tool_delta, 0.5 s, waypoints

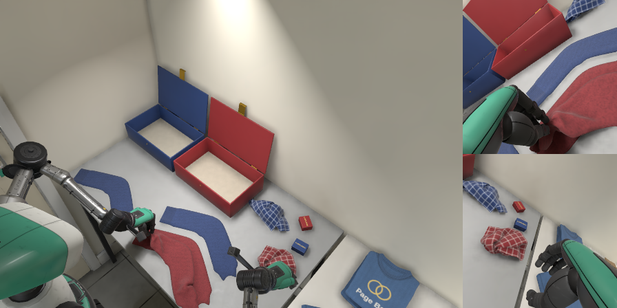R 116 1049 456, 0 100 0, 79 0 61, 40, tips 15 19 124, 21 74 125, 4 74 125, -13 74 122, -28 77 109. L -313 1145 697, 0 100 1, -55 1 -84, 0, tips 15 -38 125, 22 -52 126, 1 -50 126, -12 -47 122, -28 -49 109. Base. Camera 1205, -1 73 69, 100 1 0

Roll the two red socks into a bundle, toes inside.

R500500500500500500501t499499500i500501500m500500499r500500500l500500500 L521497472499501501500t504464481i497521490m503510494r500499500l500499500 B500500500
